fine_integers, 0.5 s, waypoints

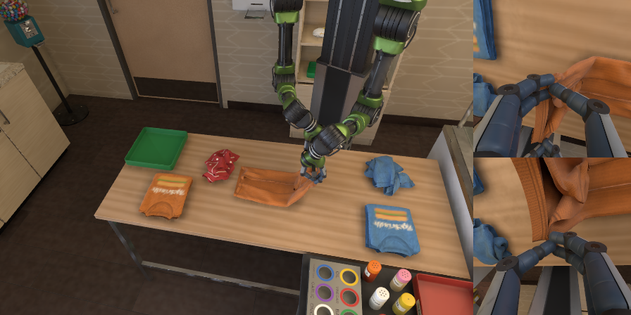R 335 129 188, -8 15 -99, 37 -91 -17, 0, tips 0 -3 140, 12 5 144, -12 6 144. L 467 197 188, -8 15 -99, 48 -86 -17, 0, tips 0 4 140, 12 -5 144, -12 -5 144. Base. Camera 1246 515 1190, -50 -47 -73, -64 77 -6
33486,12907,18810,-29239,-5749,759,0,0,-310,14044,1151,458,14352,-1152,610,14389,46711,19721,18798,-28784,-7523,523,0,0,429,14030,1152,-539,14397,-1151,-512,14397,0,0,0

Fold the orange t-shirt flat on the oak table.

33356,13134,18787,-29168,-5744,690,0,0,1567,12911,1151,-1138,13507,-1152,-1096,13449,46557,19848,18866,-28776,-7518,556,0,0,-1467,12894,1152,1221,13472,-1151,1159,13455,1942,-3791,1
